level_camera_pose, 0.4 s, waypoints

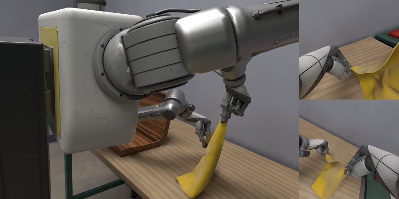R 280 260 779, -20 98 4, 81 14 56, 0, tips 17 42 135, 18 56 136, 7 48 68, -11 47 60. L 270 427 942, 25 92 -31, -83 4 -56, 0, tips 17 -41 135, 18 -56 136, 7 -48 68, -11 -47 60. Base. Camera 534, 2 26 97, 100 -7 0
R570565445480598504581514556000t500500500i500500500m500500500r500500500 L567607486525592469417504444000t500500500i500500500m500500500r500500500 B500500500

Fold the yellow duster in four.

R565562441486599502588512547000t505535482i507466481 L564592490515596478405508468000t505465483i507533482m500501500r500501500
